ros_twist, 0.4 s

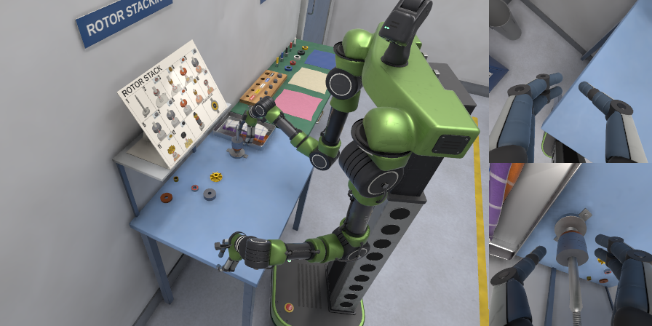R 462 -426 102, 29 17 -94, -47 88 1, 74, tips 0 -46 145, 12 45 146, -12 45 146. L 464 262 107, 47 0 -88, 23 -97 12, 24, tips 0 21 146, 12 -20 147, -12 -20 146. Base. Camera 351 830 1153, 6 -71 -70, -99 -10 2

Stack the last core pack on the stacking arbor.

right_twist: {linear: {x: 0.000, y: 0.000, z: 0.000}, angular: {x: 0.00, y: 0.00, z: 0.00}}
right_gripper: {position: 0.075}
right_thumb: {thumb_x: 0.000, thumb_y: 0.000, thumb_z: 0.000}
right_index: {index_x: 0.000, index_y: 0.000, index_z: 0.000}
right_middle: {middle_x: 0.000, middle_y: 0.000, middle_z: 0.000}
left_twist: {linear: {x: 0.000, y: 0.000, z: 0.000}, angular: {x: 0.00, y: 0.00, z: 0.00}}
left_gripper: {position: 0.024}
left_thumb: {thumb_x: 0.000, thumb_y: 0.000, thumb_z: 0.000}
left_index: {index_x: 0.000, index_y: 0.000, index_z: 0.000}
left_middle: {middle_x: 0.000, middle_y: 0.000, middle_z: 0.000}
cmd_vel: {linear: {x: 0.000, y: 0.000}, angular: {z: 0.000}}
